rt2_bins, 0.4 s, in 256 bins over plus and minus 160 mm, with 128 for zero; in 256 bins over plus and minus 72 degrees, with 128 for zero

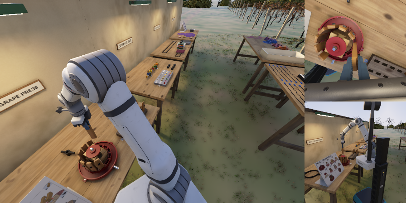R 537 232 284, 1 1 -100, 92 -38 0, 11. Base. Camera -4 108 844, 64 -38 -67, -50 -86 0

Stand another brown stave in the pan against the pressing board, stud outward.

0 128 128 69 127 128 128 255 128 128 128
